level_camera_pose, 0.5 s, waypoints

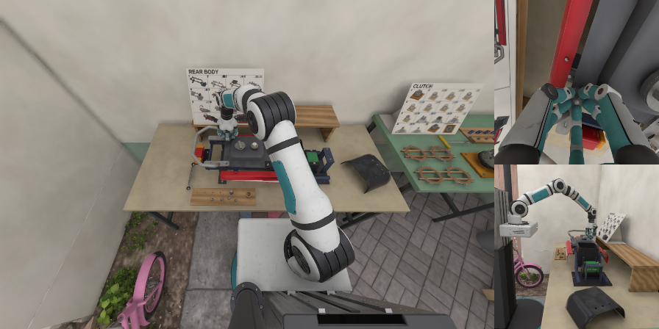R -108 713 658, -5 100 4, -57 0 -82, 20, tips 0 -18 147, 17 -5 146, 10 15 146, -10 14 146, -17 -5 146. Base. Head 0 57. Camera 906, 0 84 54, 100 0 0
R473678415495600504443500418020t500500500i500500500m500500500r500500500l500500500 B500500500 E500500

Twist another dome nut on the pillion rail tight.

R473678415495600504443500418009t500508500i495501500m498496500r502497500l504501500
